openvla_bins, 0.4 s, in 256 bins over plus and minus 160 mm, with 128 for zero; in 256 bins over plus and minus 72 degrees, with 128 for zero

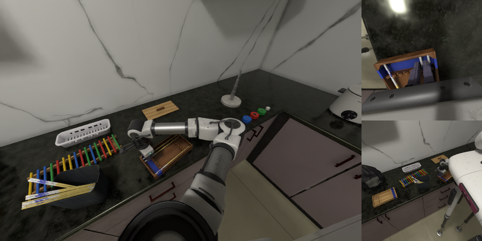R -178 199 645, 0 73 68, -69 -49 53, 9. Base. Head -14 43. Camera 1479, 0 -73 -68

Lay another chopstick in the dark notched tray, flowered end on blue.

113 93 85 127 129 128 31 128 128 128 128 128
